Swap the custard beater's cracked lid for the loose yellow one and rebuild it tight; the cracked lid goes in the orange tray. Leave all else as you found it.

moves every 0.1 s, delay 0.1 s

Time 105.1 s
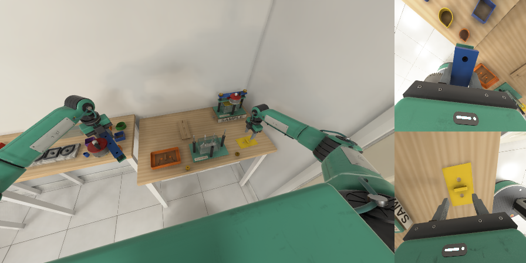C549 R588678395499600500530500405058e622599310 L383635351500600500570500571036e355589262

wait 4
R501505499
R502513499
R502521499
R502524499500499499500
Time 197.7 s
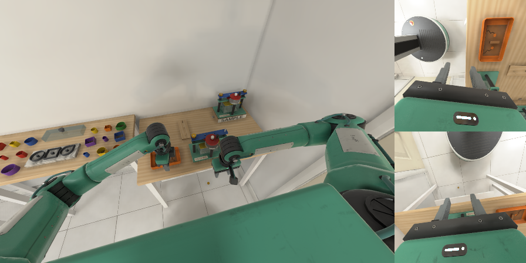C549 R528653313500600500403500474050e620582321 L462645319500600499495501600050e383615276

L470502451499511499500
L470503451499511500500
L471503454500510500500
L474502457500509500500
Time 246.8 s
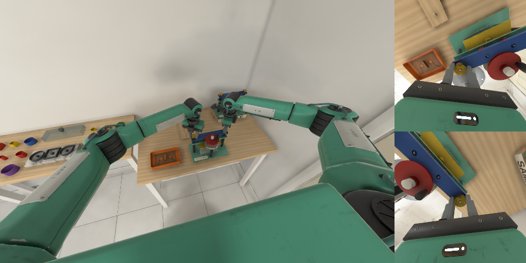C549 R540652383500600500537500593027e613579326 L494651369501600499591499458029e422590308

R500499499500557499500 L498499498500557499500
R499499498500557499500 L498499498500557499500
R499499498500557499500 L498499498500557500500
R499499498500557499500e497503501 L499499498500557500500e505497502
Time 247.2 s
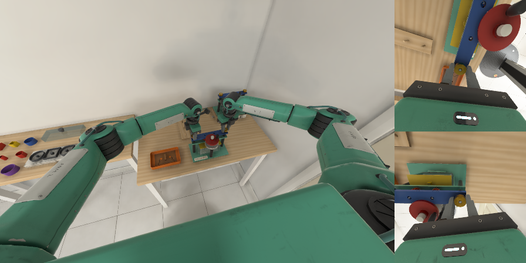C549 R540652383500600500589501545027e613581326 L494651369501600499539498408029e421586309

R499499498500557499500 L499499498500557500500
R499499498499557499500 L499499498500558500500
R499499498499557499500 L498499498500557500500
R499499498499557499500 L498499498500557500500
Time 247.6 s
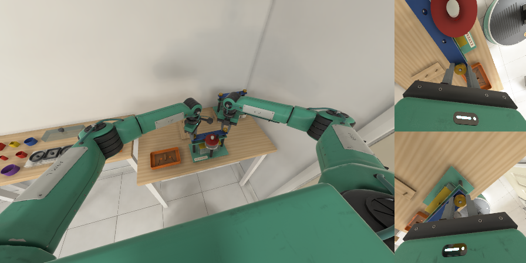C549 R540652383499600500589501454027e613583325 L494652369501600498448499414029e422584310

R499499499499557499500 L498499498500557500500
R499499499499558500500 L498499498500557500500
R499499499499556500500e497504501 L498499498500555500500
R499499499499548500500 L498499498500548500500
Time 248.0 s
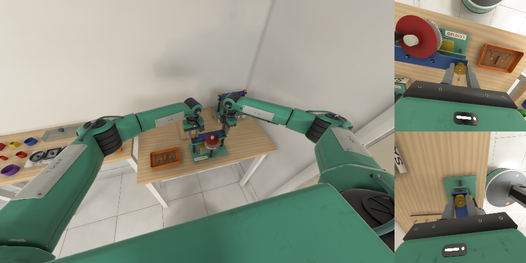C549 R540652383499600500526500403027e613586324 L494652369500600498402500480029e422581311

R499498499499537500500 L498499498500537500500
R499498499499520500500 L498499498500521500500
R499498499499507500500
hold
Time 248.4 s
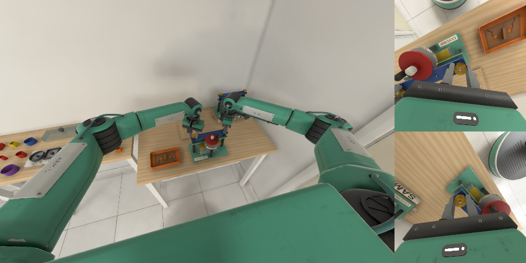C549 R540652383499600500473500404027e613587324 L494651369500600498406501534029e422579311

hold
R499498499500486500517 L498499498500486500515
R499498499500471500500 L498499498500471500500
R499499498499457500500 L498499498500457500500
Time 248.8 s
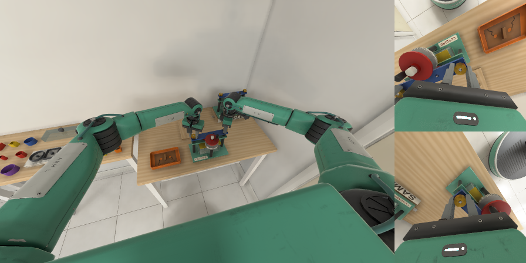C549 R540652383499600500478500402037e613587324 L494652369500600498404501529032e422579311

R499499499499448500500 L499498499500448500500
R499499499500444500500 L500499499500443500500e503509498
R500499499500443500500 L500499499500443500500
R500499498500443500500 L499499498500443500500
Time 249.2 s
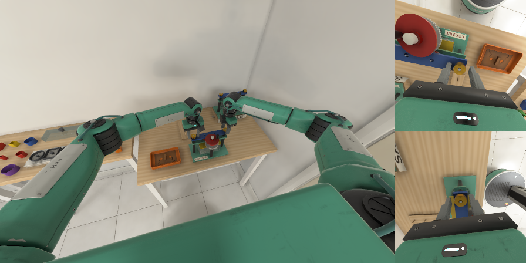C549 R540652383499600499547500412044e613585325 L494651369500600498409499459044e422581311

R499498498500443501500 L499498498500443500500
R499498499500443501500e499492503 L499499498500443500500
R500499499501443500500 L499499499500443501500
R500499499501442500500 L500499499500442501500
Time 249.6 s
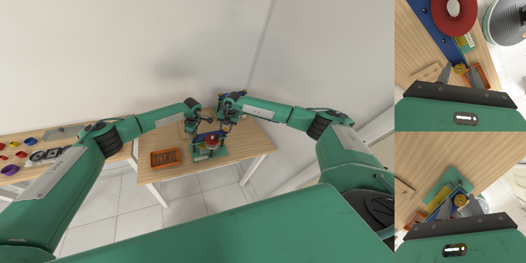C549 R540652383499600499597500475044e613582325 L493651369501600498469498405044e422584310

R499499498500443500500 L500499498501443500500
R499498499500443500500 L499499499501443500500e502511497
R499499499500443500500 L499499499500443500500
R499498499500443500500 L500500498500443500500
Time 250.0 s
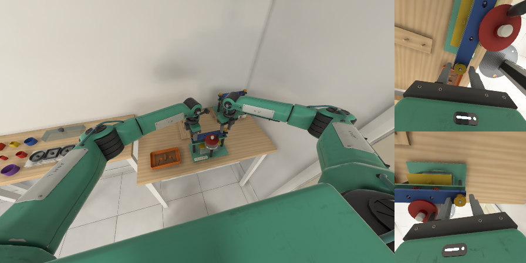C549 R540652383500600500583500555044e613580326 L493651369501600498550498413044e422587309

R500499498500443500500 L500499498500443501500
R500499498500443501500 L499499498500443501500
R499499499500443501500 L499499499500443500500
R499498499500443500500e498493503 L499499499501443500500
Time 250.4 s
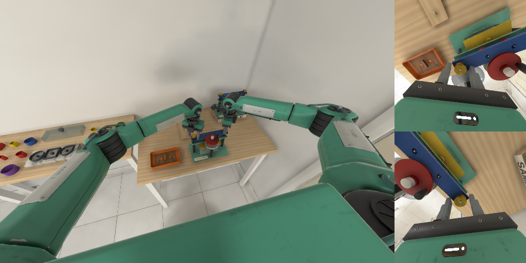C549 R540652383500600500515500599044e613579326 L494652369500600498598499478044e423590308

R499498499500443500500 L499499498500443500500
R499498499500443500500 L500499498500443500500
R500499498500443500500 L500499499500443501500e508512495
R499499499500443500500 L500499499500443501500
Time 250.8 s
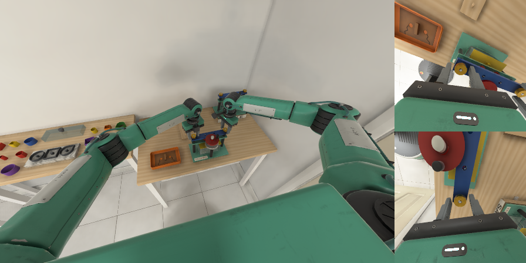C549 R540652383500600500437500577044e613576327 L494652369501600499581500558044e423594307

R499499499500443500500 L499499498500443500500
R499499498500443500500 L499499498500443500500
R499499498500444500500 L499499498500445500500
R499499499500453500500 L500499499500453501500
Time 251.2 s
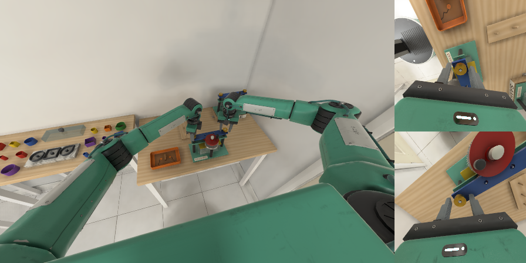C549 R540652383499600500400499505044e613575327 L493652369501600498511502599044e425599305

R500498499500466500460 L500499499500466501460
R500498499500493500460 L499499499500492500460
R499499499500520500470 L498499498500520500460
R499499499500541500500e498501501 L498499498500541500490
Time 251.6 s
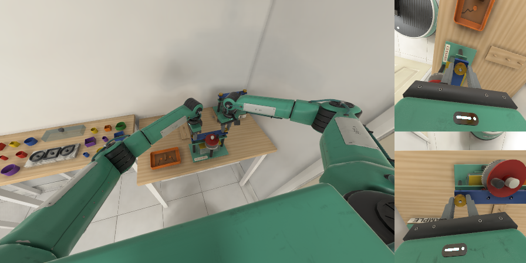C549 R540652383499600500409499458028e613575327 L494652369500600498464502593032e427602304

R499499499500552500500 L498499498500552500490
R499499499500556499500 L499499498500557499490
R499499499500557499500 L498499498500558500500
R499499499500557500500 L498499498500558500500
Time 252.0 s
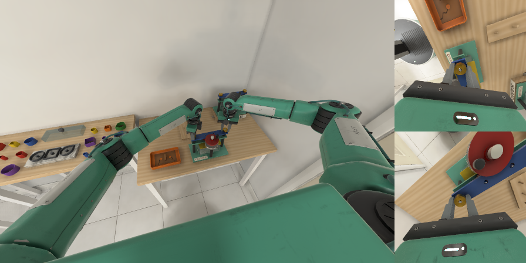C549 R540652383499600500404499527028e613576327 L494652369500600498533501594029e425598305

R499499498500557500500 L498499498500558500500
R499499498500557499500 L498499499500558500500
R499499498500557499500e497503501 L498499499500557499500e500493503
R499499499500557499500 L498499499500557499500
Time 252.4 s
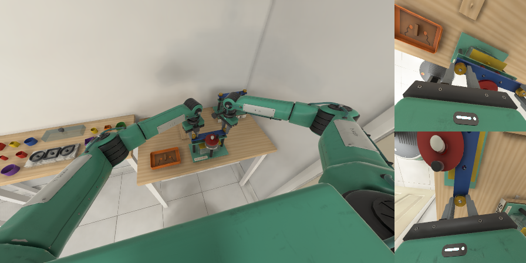C549 R540652383499600500447500585027e613578327 L494652369500600499588500547029e423593307

R499499499500558499500 L499499499500557499500
R499499499500558499500 L499499499500557499500
R499499499500557500500 L499499499500557499500
R499499499500557500500 L499499499500557499500
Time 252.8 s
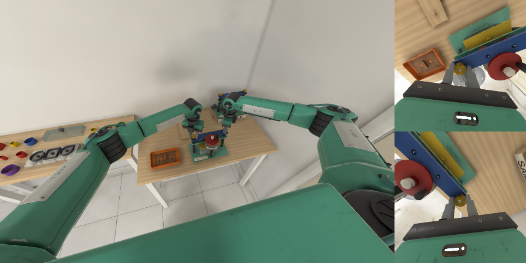C549 R540652383500600500527500596027e613579326 L494652369500600498594499467029e423589308

R499499499500557499500e497503501 L499499499500557499500
R499499499500557499500 L499499498500557499500
R499499499500557499500 L499499498500558499500
R499499499500557499500 L499499498500557499500
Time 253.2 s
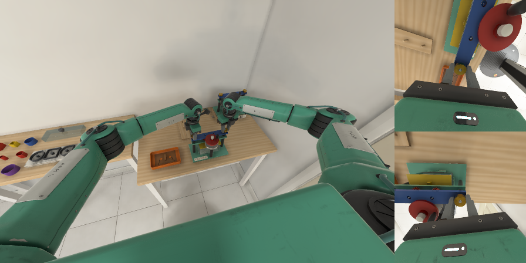C549 R540652383499600499594501535027e613581326 L494652369501600498529498404029e422586310

R499499499500557499500 L499499498500557500500e503498501
R499499499500557499500 L499499498500557500500
R499499499500557499500 L498499498500557500500
R499499499499557499500e497504501 L498499498500557500500
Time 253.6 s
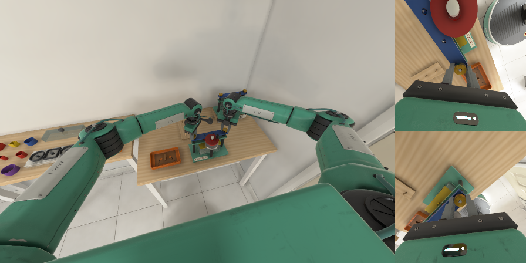C549 R540652383499600500589501454027e613584325 L494652369501600498448499414029e422584310

R500499499499557499500 L498499498500557500500
R500499499499557499500 L498499498500557500500
R500499499499556499500 L498499498500556500500
R500499499499548499500 L498499498500548500500
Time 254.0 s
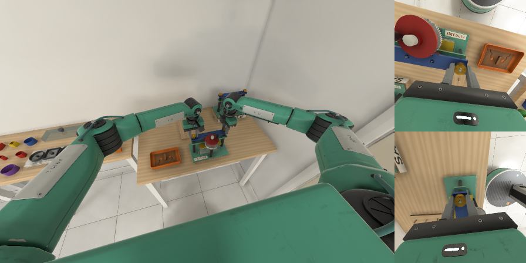C549 R540652383499600500526500403027e613585324 L494652369501600498402500481029e422581311

R500499499499537499500 L498499498500537500500
R500499499499521500500 L498499498500520500500
L498499498500507500500
hold
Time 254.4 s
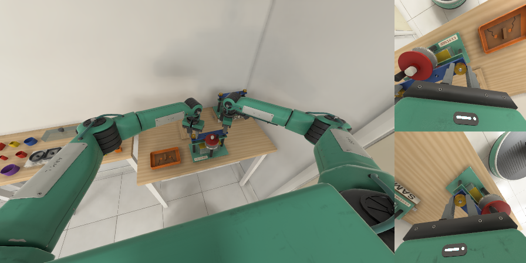C549 R540652383499600500474500403027e613587324 L494652369500600498405501533029e422580311

hold
R500499499500485500517 L498499498500485500515
R500499499500468500500 L498499498500468500500
R499499498499455500500 L498499498500455500500
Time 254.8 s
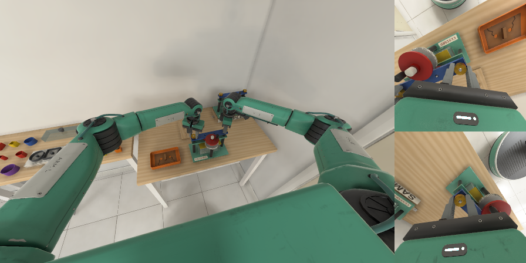C549 R540652383499600500479500402033e613587324 L494652369500600498404501528032e422580311

R499499498499447500500e497492505 L499498498500447500500
R499498499500443500500 L499498498500443500500
R500498499500443500500 L499499499500443500500
R499499498500443500500 L500500499500443500500e504510498
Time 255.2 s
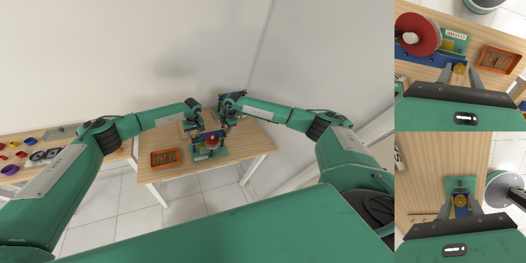C549 R540652383499600499540499408044e613584325 L494652369500600498406500467044e422581311

R499499499500443501500 L500499498500443500500
R499499498500443501500 L500499498500443500500
R500498498500443500500 L499499499500443500500
R500498499501443500500 L500499498500443500500
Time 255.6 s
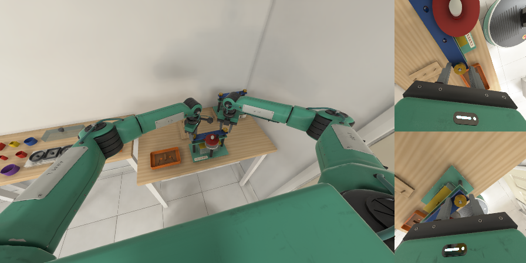C549 R540652383499600499595500468044e613583325 L493652369501600498461498408044e422584310

R499499499500443500500 L499499498500443501500
R499499499500443500500 L499499499500443501500
R499499499500443501500e498493503 L499499499501443500500
R500499499500443501500 L499499499501443500500e503511497
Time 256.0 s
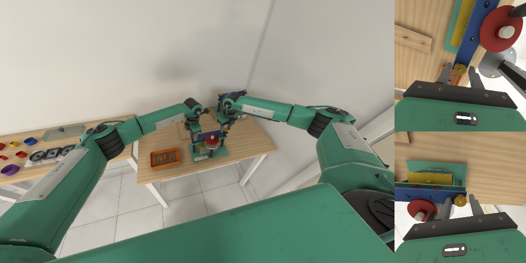C549 R540652383500600499582500558044e613581326 L494652369501600498552498415044e422587309

R500498499500443500500 L500499498500443500500
R499499498500443500500 L500499498500443500500
R499498499500443501500 L499499499500443501500
R499499498500443500500 L499499499500443501500
